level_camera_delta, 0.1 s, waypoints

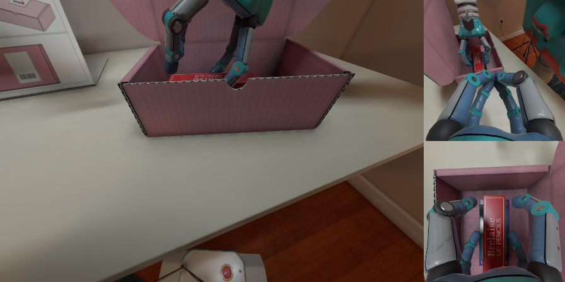R -23 75 213, -53 85 -1, 59 38 71, 70, tips 0 -41 123, 41 0 123, 0 42 123, -42 0 123. L -184 -44 186, 89 41 -20, 13 -65 -75, 3, tips 0 8 122, 6 0 123, 0 -8 123, -8 0 121. Base. Head 2 46. Camera 135, -2 73 68, 100 2 0

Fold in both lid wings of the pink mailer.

R500480500500501500501t500500500i500500500m500500500r499500500 L500480500501500500498t500498499i494500497m500504498r502500499 B500500500 E499499
